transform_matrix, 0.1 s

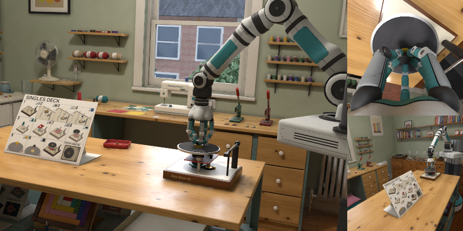R 571 170 157, 0 0 -100, -100 -2 0, 25, tips 0 -20 147, 19 -6 147, 12 16 147, -12 17 147, -20 -6 147. Base. Camera -572 1287 538, 75 -64 -17, -64 -77 5
matrix: 0.020 -1.000 -0.004 0.571 -1.000 -0.020 0.000 0.170 0.000 0.004 -1.000 0.157; gripper: 0.025; thumb: 0.000 -0.020 0.147; index: 0.019 -0.006 0.147; middle: 0.012 0.016 0.147; ring: -0.012 0.017 0.147; little: -0.020 -0.006 0.147
base: 0.000 0.000 0.000

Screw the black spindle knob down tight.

matrix: 0.020 -1.000 -0.004 0.571 -1.000 -0.020 0.000 0.170 0.000 0.004 -1.000 0.156; gripper: 0.008; thumb: 0.000 -0.008 0.141; index: 0.002 -0.001 0.137; middle: 0.002 0.002 0.138; ring: -0.002 0.003 0.137; little: -0.002 0.000 0.137
